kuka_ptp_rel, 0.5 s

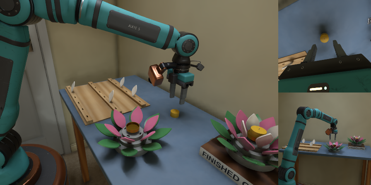R joints 31 18 89 0 73 159, 719 -396 90, 0 0 -100, -18 -98 0, 55. Camera 204 -792 406, 56 71 -42, 79 -61 2

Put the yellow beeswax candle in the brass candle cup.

PTP_REL {A1 -0.05, A2 1.43, A3 4.05, A4 0.00, A5 -5.40, A6 -0.45}
